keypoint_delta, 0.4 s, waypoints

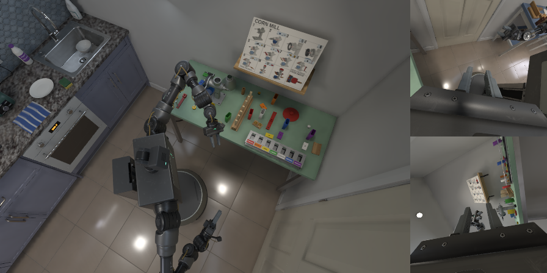R 25 1350 61, 54 -25 80, 4 96 28, 34. L 11 1202 446, 15 71 -69, -87 -24 -43, 28. Base. Camera 1489, -4 92 38, 100 5 0

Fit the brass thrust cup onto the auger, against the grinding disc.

R500500501 L500500501 B618505556
